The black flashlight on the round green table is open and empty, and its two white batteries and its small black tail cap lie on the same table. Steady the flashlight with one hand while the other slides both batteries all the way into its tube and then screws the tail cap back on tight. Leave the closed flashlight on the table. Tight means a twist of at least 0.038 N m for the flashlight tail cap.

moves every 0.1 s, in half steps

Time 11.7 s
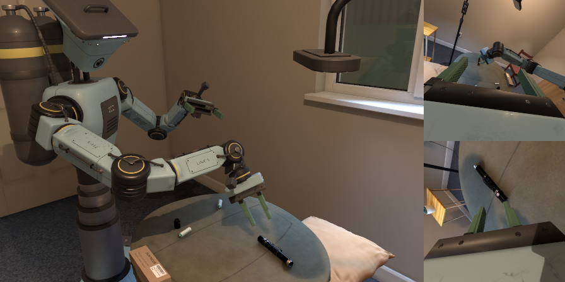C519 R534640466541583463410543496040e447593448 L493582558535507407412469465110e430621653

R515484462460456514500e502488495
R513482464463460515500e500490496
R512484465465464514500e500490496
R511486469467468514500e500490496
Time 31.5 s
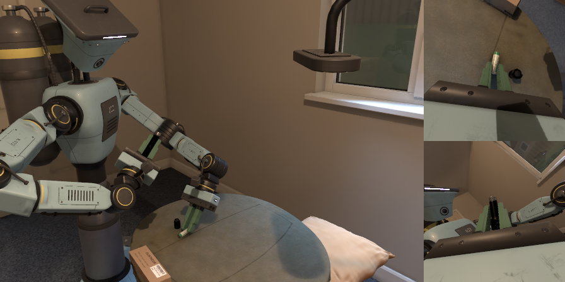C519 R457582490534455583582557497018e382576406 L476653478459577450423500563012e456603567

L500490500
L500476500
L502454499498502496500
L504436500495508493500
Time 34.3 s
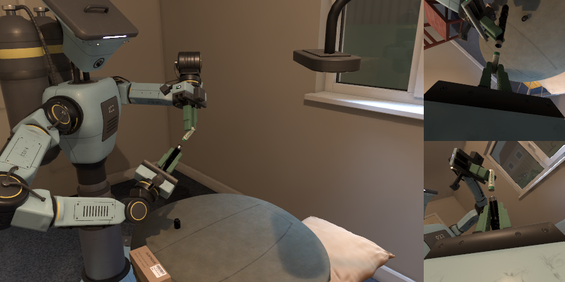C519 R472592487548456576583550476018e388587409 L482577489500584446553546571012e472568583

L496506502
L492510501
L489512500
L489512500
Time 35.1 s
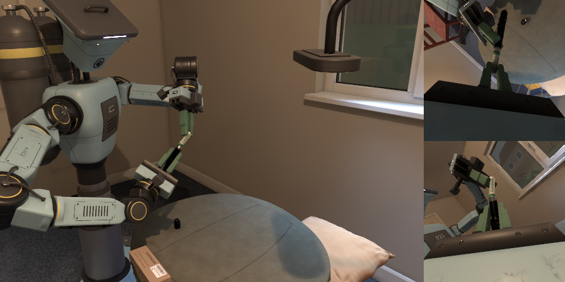C519 R472592487548456576583550476018e388587409 L479580489500584446553546571012e472571584

L499502498
L499502498499500498500
L499504498497498499500
L500502500497498497500
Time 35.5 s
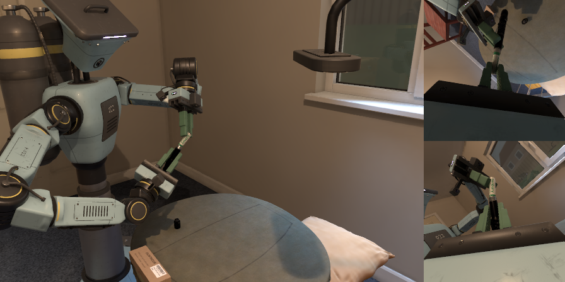C519 R472592487548456576583550476018e388587409 L479581488501583445553546571012e472572584

L498502501494494492500
L495500504490492487500
L493502505489490485500
L493502505490492487500
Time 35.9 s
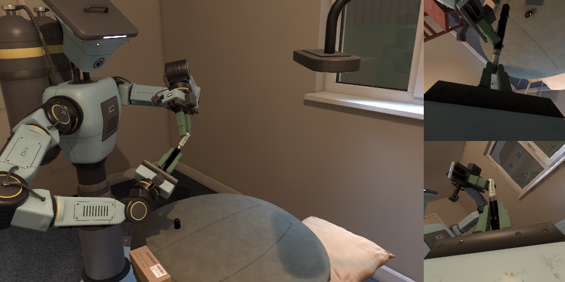C519 R472592487548456576583550476018e388587409 L478581489513579440553546571012e473574588

L494500502494494492500
hold
L500500500500500500500
hold
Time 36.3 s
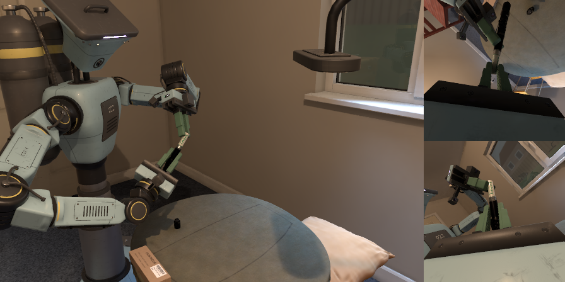C519 R472592487548456576583550476018e388587409 L477581489515577439553546571012e473575589

hold
L496508500
L490516497e497518499
L488520496
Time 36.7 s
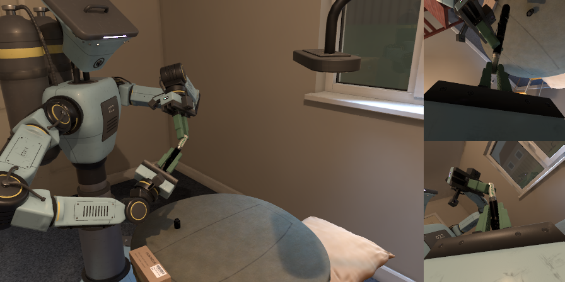C519 R472592487548456576583550476018e388587409 L476583489515577438553546571012e473576589

L488518496500500500523
L491512499
hold
hold
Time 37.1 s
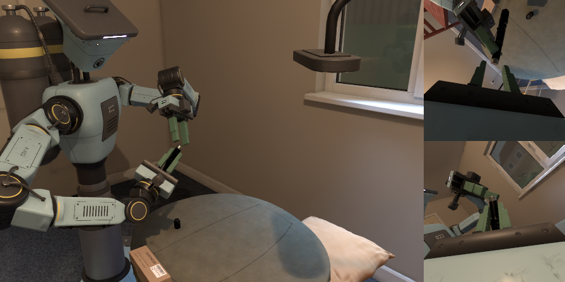C519 R472592487548456576583550476018e388587409 L475585489515577438553546571035e473578589

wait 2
L498492505
L493484516500500500517
R502500499 L489478526501496502500
R504500498497502499500 L488482529501492508500
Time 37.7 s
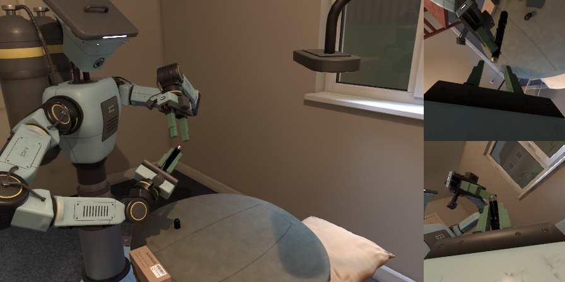C519 R472592487548456576583550476018e388587409 L474583492516578439552546572051e473577591

R515504494491504493500 L489508522503482518500
R530512488483508490500 L494538511505470528500
R547520478472512484500 L496562502507462534500
R558524472465514478500 L498572496506460536500
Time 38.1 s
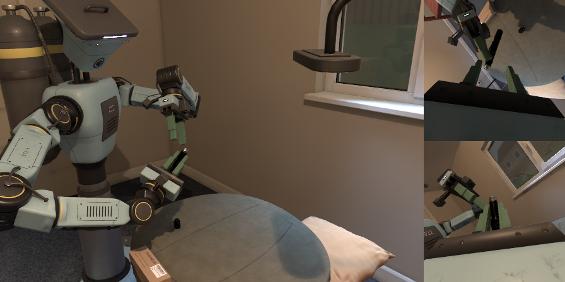C519 R478595485549462578585540466018e390588409 L472589495513582444528551581052e473580591

R565526469460516475500 L498576496507458538500e486552486
R569528467460518475500 L498576496507458538500e483554485
R565526469460518477500e530500505 L496574495507458538500e485546489
R558524472466516479500e532492504 L496574495507458538500e484544492
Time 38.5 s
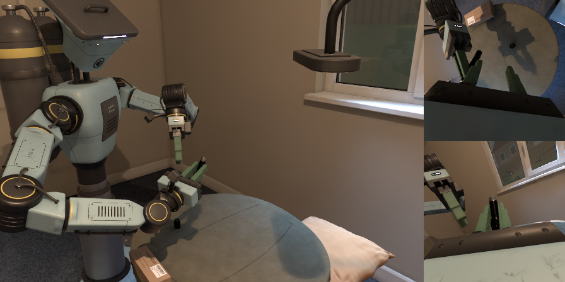C519 R492601478553476581585512448018e396589411 L472605494505587451486549586052e470590588

R545518477472512485500e525490503 L496576495505458539500
R529512486484506492500e516492502 L496576495505458539500
R513506495492504497500 L496574495507458538500
L498572494507458538500
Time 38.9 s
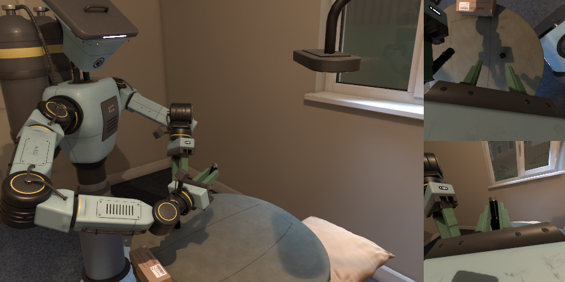C519 R499603475556483581582497443018e400588411 L471621493494589455448535577052e465600586

R497500499500500500500 L498572494507458538500
L496572495506458536500
R500500500 L495570493506460536500
L498564494505464534500
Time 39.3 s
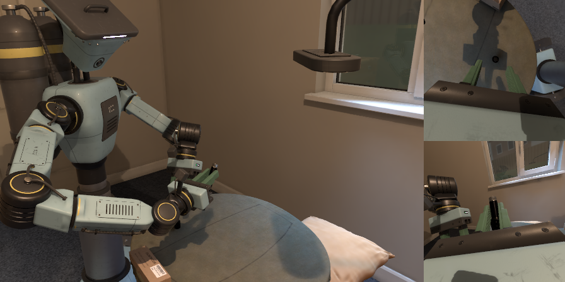C519 R499603474556483581582497442018e400588411 L470636491483588456419513558052e460609585

L498548494504472524500
R500498500 L498530496502482516500
L499514498501490508500
L500506500
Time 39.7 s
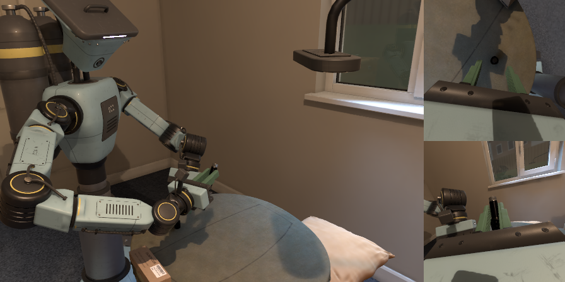C519 R499603474556483581582497443018e400588411 L470644490477587455411500545052e458612584

hold
hold
L498504494500500500493
L495512489
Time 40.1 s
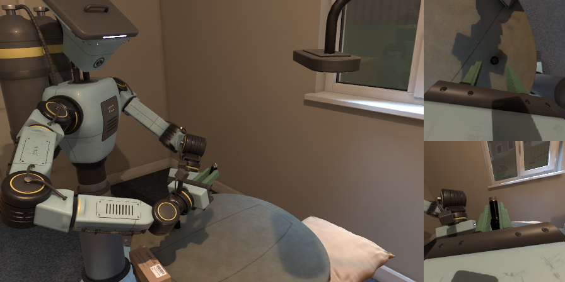C519 R499603474556483581582497443018e400588411 L470644490478587455410500544048e457612584

L491520484500502500492
L491526482e487512484
L492526486
L494524492
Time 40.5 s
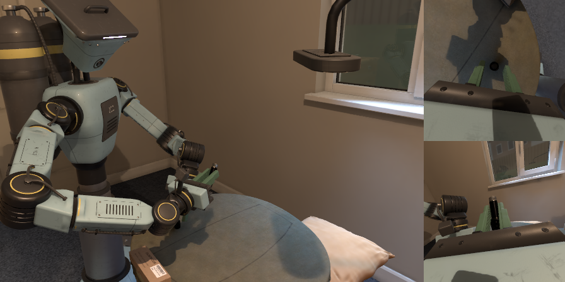C519 R499603474556483581582497443018e400588411 L468649487477586455411500545040e455614581

L498518496
L499512498
hold
L500502500
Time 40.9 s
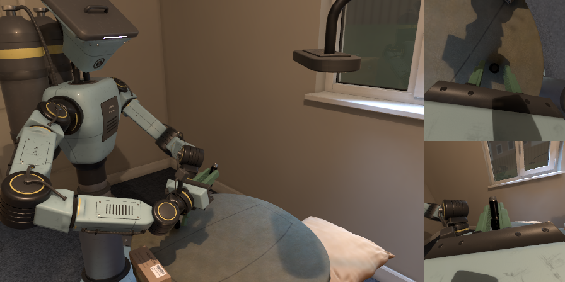C519 R499603474556483581582497443018e400588411 L467652486477586455411500545040e454615581

L500500500500498500493
hold
hold
L500500500500500500493
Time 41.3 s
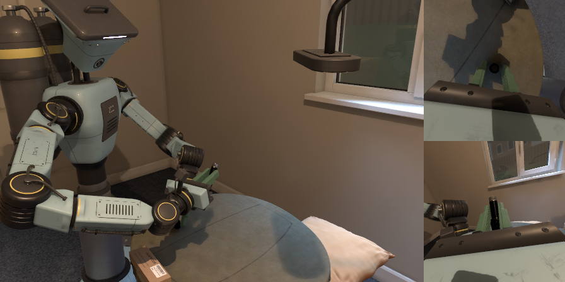C519 R499603474556483581582497443018e400588411 L467652486477586455410500544033e454615581

hold
L500500500500500500493
hold
L500500500500500500493
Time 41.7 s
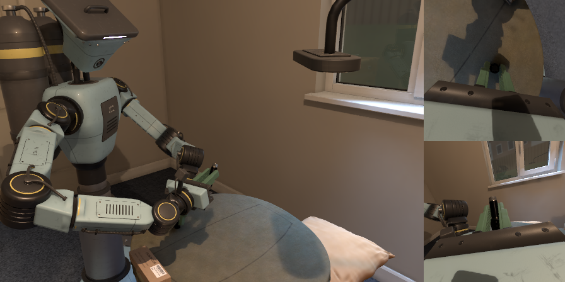C519 R499603474556483581582497443018e400588411 L467652486477586455410500544020e454615581

hold
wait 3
L500492500
L500480500
L503462503
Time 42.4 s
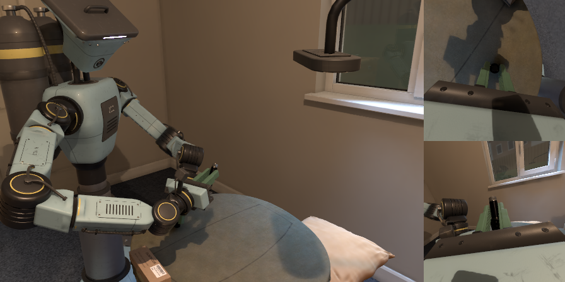C519 R499603474556483581582497443018e400588411 L467650486477586455410500544020e455615581

L506448510496498502500
L512442525492494507500
L519440540488490513500
R498502505 L527440556483484518500e505514559
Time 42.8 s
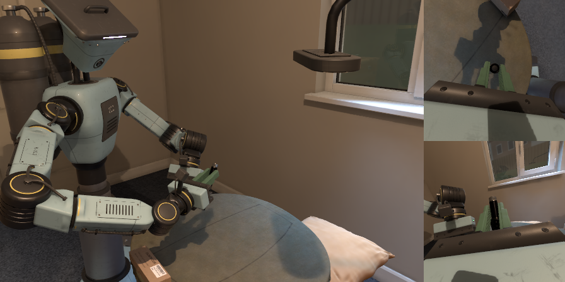C519 R499603474556483581582497443018e400588411 L470638491476583450409498540020e458613586

R495504515499498503500 L532442567480482521500e498522568
R488510535500492504500e513490501 L533444571479482522500
R481518553499488507500e520484501 L535442570479482522500
R473526572499484509500e528486504 L537442569479480522500
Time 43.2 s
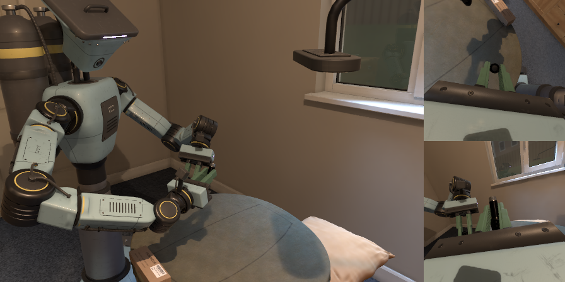C519 R497605481553485584584500447018e402586411 L477626505472570434405489529020e457617601

R468530585498482512500e533492508 L536442572479480522500
R468530591498480512500e539494512 L535442570479482522500
R467532589496480512500e545490514 L535444565480482521500
R468530585496482512500e548488517 L531450550482484518500
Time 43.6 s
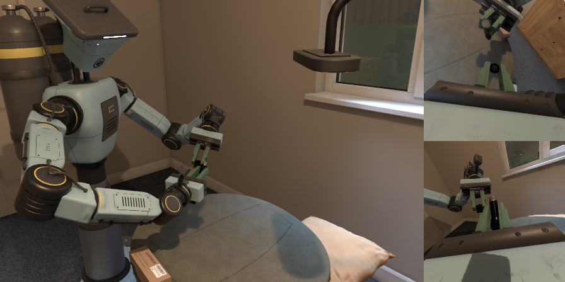C519 R490612500542490590591507459018e410585414 L485613520472554421404477517020e455619613

R471526577498484512500e544496519 L524458531485488515500
R478520557499488509500e532500515 L513472505491492510500
R487514536498492505500e522500511 L504484483
R493504516499496503500e511500506 L499490477
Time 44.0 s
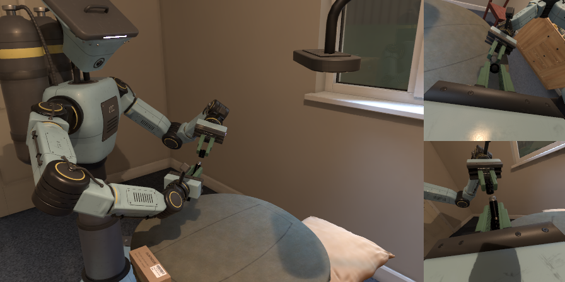C519 R485617512534494594594512467018e418584417 L488607523474546415405470513020e455619614

Re505498502 L499496483
R500500500 L499498492
L498500496
hold
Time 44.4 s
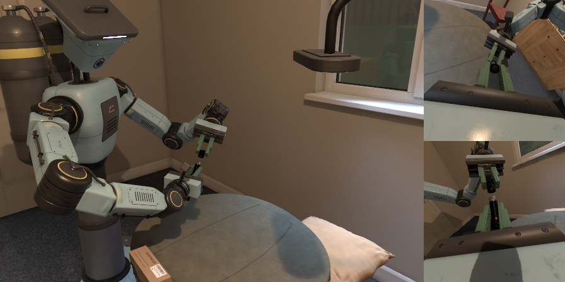C519 R485617513533494594594513468018e418584417 L488606520474547415405470513020e456619612

hold
L498504494498500501500
L495506489
L497506486
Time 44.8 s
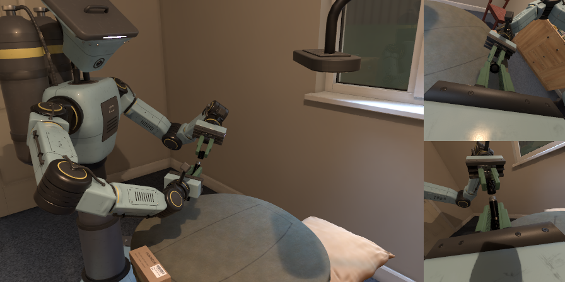C519 R485617513533494594594512468018e418584417 L487607519474546415405470513020e455619612

L497508486
L495508489
L495506493
L497504497
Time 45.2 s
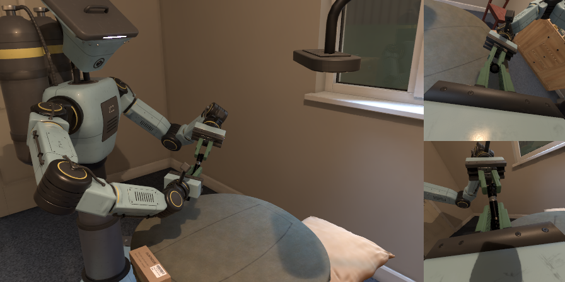C519 R485617513533494594594512468018e418584417 L486608517474546415405470513020e455620610

L500504500
L501504502
hold
L499502503498498501500
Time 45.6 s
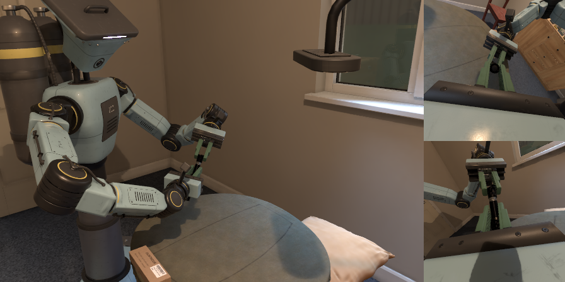C519 R485617513533494594594513467018e418584417 L486609517474546415405470513020e455620611

L499502503496498500500
L499504503487496501500
L500504500482494503500
L498506501482494503500
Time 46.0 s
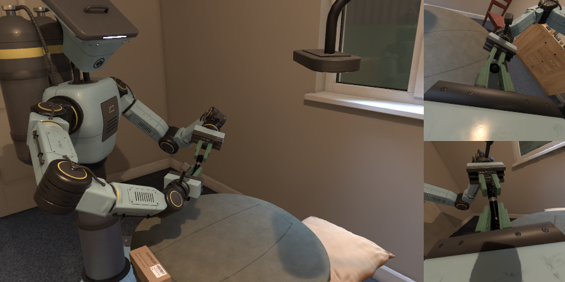C519 R485617513533495594594513467018e418584417 L486609517476538411405470513020e451624612

L500504500484494502500
L500502500489496500500
hold
L500502500500500500500
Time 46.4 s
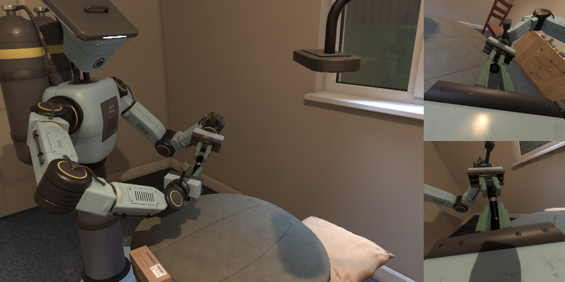C519 R485617513533495594594512468018e418584417 L486610517478530407405470513020e448627612

hold
L500502500499502498500
L500502500494518485500
L500500500488534470500
L499502498483540464500
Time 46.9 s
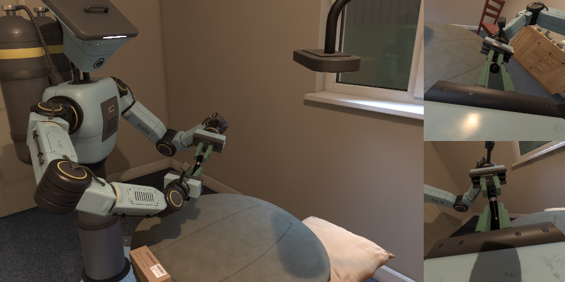C519 R485617513534495594594513467018e418584417 L486609517469528409405481526020e450625610

L497502499482542462500
L498502501482542462500
L500502500482540462500
L500502500482540462500
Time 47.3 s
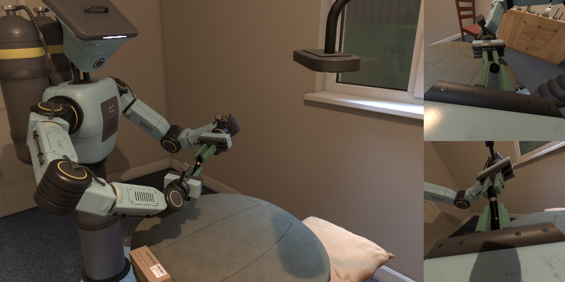C519 R485617513533495594594512467018e418584417 L486609517449527418417511555020e456619604

L499502498483538464516
L499502498491524478500
L500500500496508491500
hold
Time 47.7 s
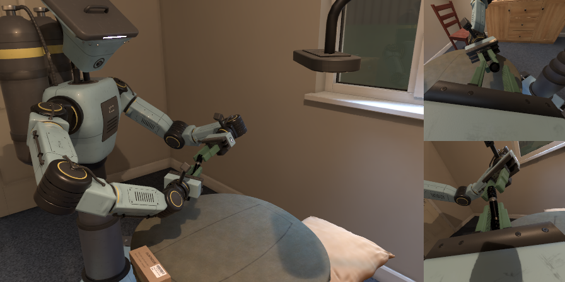C519 R485617513533494594594512468018e418584417 L486610517439530427433529568036e460614599

L500498500502498499500
L499498498514488497500
L500498500528478495500e496506521
L503500501537468500500
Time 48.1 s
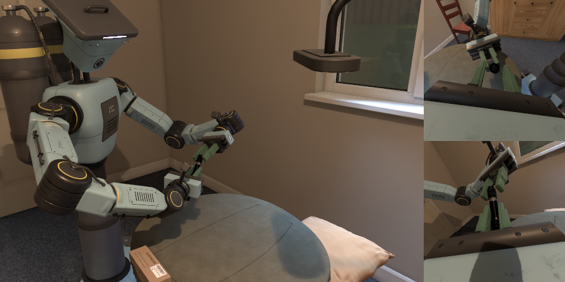C519 R485617513533494594594512468018e418584417 L486610517446539425428524565036e460614602

L502502499542460509500
L502504499549454519500
L499502498553448528500
L499500498557444539500
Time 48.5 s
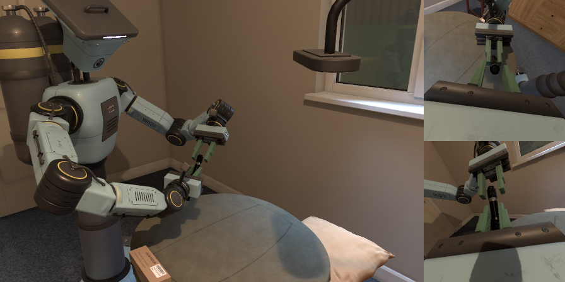C519 R485617513533494594594512468018e418584417 L486610517465560428409495540036e461612607

L500502500560440551500e519470484
L500500500552434559500
L500500500538430562500
L498500501533428564500
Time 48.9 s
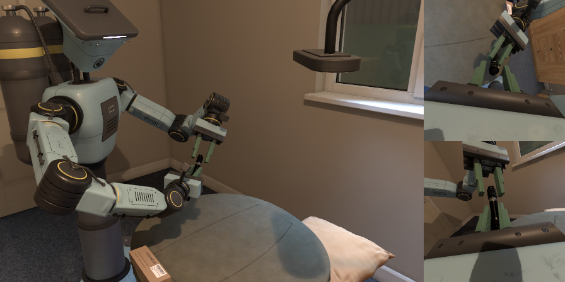C519 R485617513533494594594512468018e418584417 L486610517469572438414451486036e464608604

L500500500531428565500
L500500500530428563500e494508492
L500500500530428563500
L500500500530428563500
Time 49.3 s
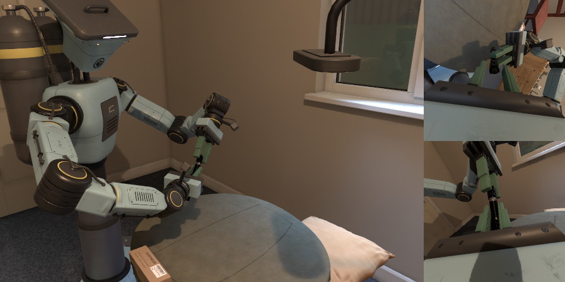C519 R485617513533494594594512467018e418584417 L486610517469572438465430437036e463609602

L500500500532428563500
L500500500532428563500
L500500500530428563500e493510488
L500500500530428563500
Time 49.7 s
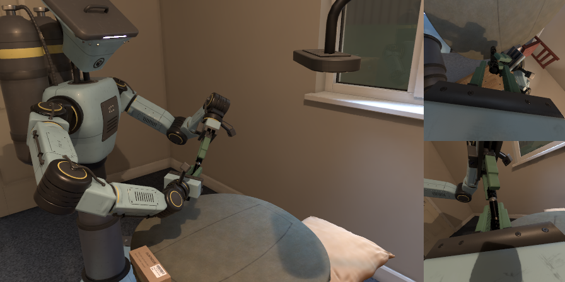C519 R485617513533494594594512468018e418584417 L486610517469572438533447422036e462610601

L497500499530428563500e503496507
L500500500532428563500
L501500502530428563500
L500500500530430563500
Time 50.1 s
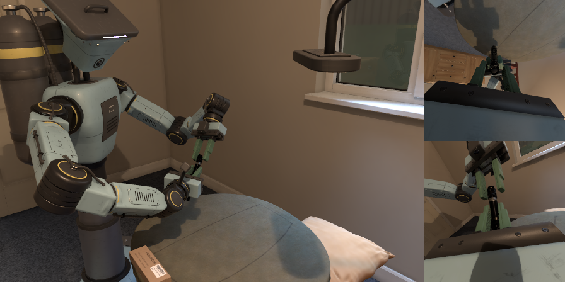C519 R485617513533494594594512468018e418584417 L486610517469572438585491448036e463610601

L500500500529434560500
L500500500518458538500
L500500500506484515500
L500500500501498502500
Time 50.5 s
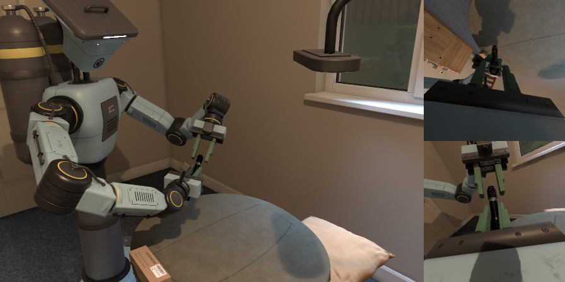C519 R485617513533494594594512468018e418584417 L486610517469572438595523478036e462610601

hold
L500500500500500500496
L500500500501498502500
L500500500501498502496
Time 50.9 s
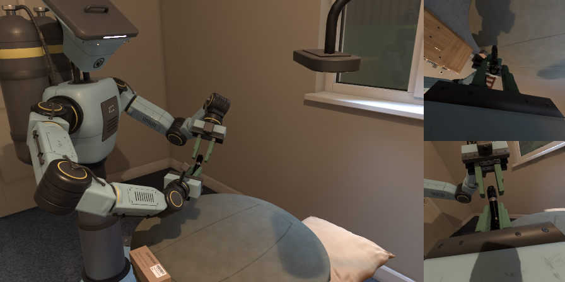C519 R485617513533494594594512468018e418584417 L486610517469572438595523479032e462610601

L500500500501498502500
L500500500501498502496
L498500501500500500500
L498500501500500500496
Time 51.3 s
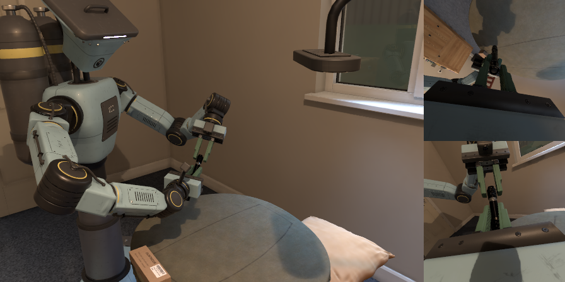C519 R485617513533494594594512468018e418584417 L486610517469572438595524480024e462611601

L500500500
L500500500500500500496
hold
L500500500498506494500
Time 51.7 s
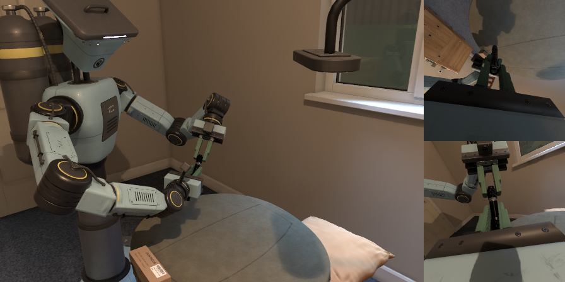C519 R485617513533494594594512468018e418584417 L486610517469572438595524480020e462611601

L500500500485536469500
L500500500471568440500
L500500500465582426500
L500500500462586423500e502496506
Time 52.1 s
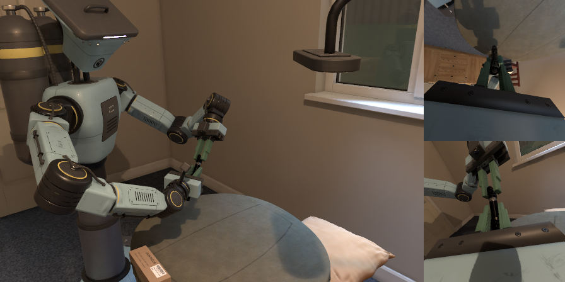C519 R485617513533494594594512468018e418584417 L486610517469572438574477436020e463609602

L500500500462586423500
L500500500463586425500
L502500499463584425500
L502500499464580428500
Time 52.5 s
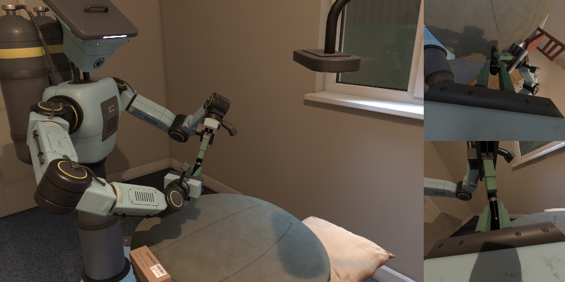C519 R485617513533495594594512467018e418584417 L486611517468572438500435424020e464608604

L500500500477550453500
L500500500491518484500
hold
R500500500502500499500
